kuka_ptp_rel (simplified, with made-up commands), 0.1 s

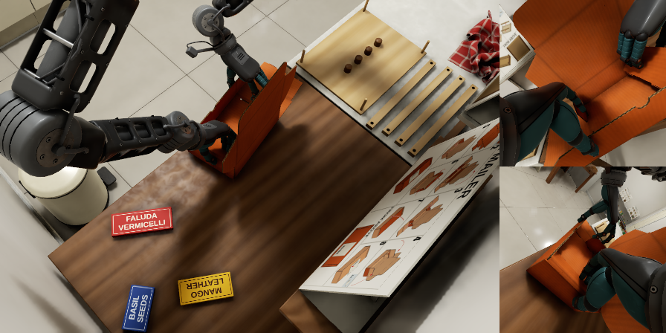R joints 49 57 -137 113 -54 -13 44, 125 -185 63, 33 11 -94, -40 91 -4, 36, tips 15 21 125, 21 73 125, 4 70 126, -13 66 121. L joints -34 6 -75 79 -76 -88 119, -4 -25 63, 14 7 -99, -91 -39 -15, 84, tips 15 1 126, 20 -75 125, 3 -121 119, -12 -87 121. Torso joints 599. Base. Camera 580 -443 1079, -34 27 -90, 53 84 5

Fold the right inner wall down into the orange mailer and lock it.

R: PTP_REL {A1 0.07, A2 -0.04, A3 0.00, A4 -0.01, A5 0.05, A6 0.01, A7 0.00}
R: GRIP(34.3)
L: PTP_REL {A1 0.03, A2 0.03, A3 0.03, A4 0.07, A5 0.01, A6 0.01, A7 -0.05}
L: GRIP(66.3)
L: SET_index({index_x 0.0, index_y 0.9, index_z 0.4})
